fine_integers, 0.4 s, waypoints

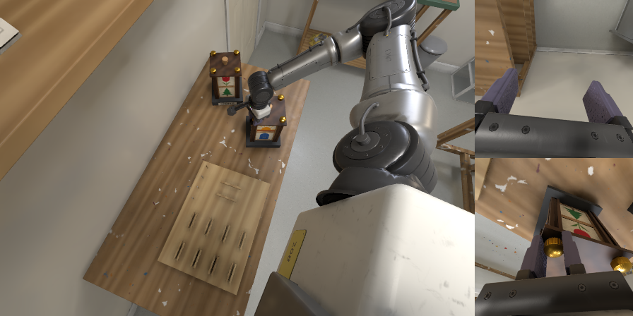R 319 -461 217, 0 0 -100, 84 -54 0, 25. L 279 518 287, 0 0 -100, 0 100 0, 94. Base. Head -62 68. Camera 186 -50 863, 17 -33 -93, -89 -46 0
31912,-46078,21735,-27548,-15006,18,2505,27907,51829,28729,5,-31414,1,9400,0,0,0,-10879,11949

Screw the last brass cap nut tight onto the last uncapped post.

31865,-46108,21830,-24284,-19865,30,4005,27840,51747,28692,5,-31414,2,9400,-2,29,-6,-10876,11947
